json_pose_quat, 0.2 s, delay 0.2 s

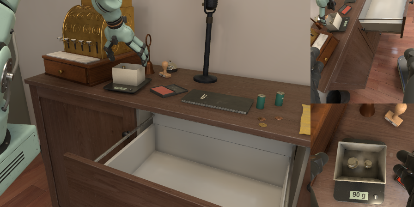R 735 -367 371, 51 -12 -85, -22 -98 0, 129, tips 0 -76 176, 15 75 178, -15 75 178. L 423 77 539, 21 -73 -65, -95 -1 -30, 152, tips 0 92 177, 15 -91 178, -15 -91 178. Camera -372 -611 645, 91 11 -39, 12 -99 0
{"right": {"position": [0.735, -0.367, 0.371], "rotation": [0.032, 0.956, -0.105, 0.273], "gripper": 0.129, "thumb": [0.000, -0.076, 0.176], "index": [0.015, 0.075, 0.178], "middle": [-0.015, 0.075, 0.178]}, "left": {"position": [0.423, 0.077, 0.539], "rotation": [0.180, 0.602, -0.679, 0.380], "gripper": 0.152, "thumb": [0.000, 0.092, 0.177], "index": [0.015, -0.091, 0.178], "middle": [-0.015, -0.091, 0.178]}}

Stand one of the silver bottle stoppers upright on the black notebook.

{"right": {"position": [0.731, -0.366, 0.379], "rotation": [0.015, 0.963, 0.028, 0.267], "gripper": 0.099, "thumb": [0.000, -0.063, 0.176], "index": [0.015, 0.057, 0.178], "middle": [-0.015, 0.057, 0.178]}, "left": {"position": [0.422, 0.077, 0.539]}}
